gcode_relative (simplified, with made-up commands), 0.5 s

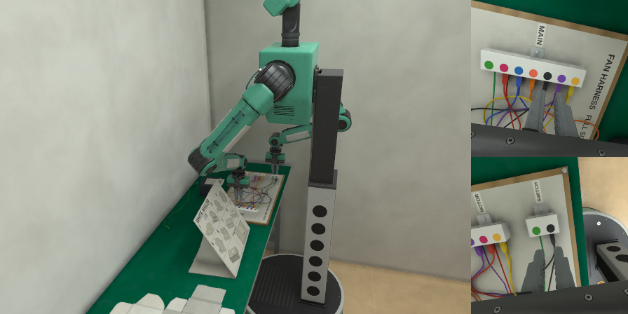R 163 -334 67, 1 -3 -100, -100 -1 -1, 13. L 289 4 67, 1 1 -100, 100 3 1, 13. Base. Camera -165 1485 990, 27 -87 -41, -96 -29 -3

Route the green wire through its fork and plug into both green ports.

T1 G91 G1 X75.5 Y59.5 Z21.1 A0.3 B0.1 C4.0 S13.0
T2 G91 G1 X79.7 Y9.0 Z13.2 A-1.9 B0.2 C12.4 S13.0
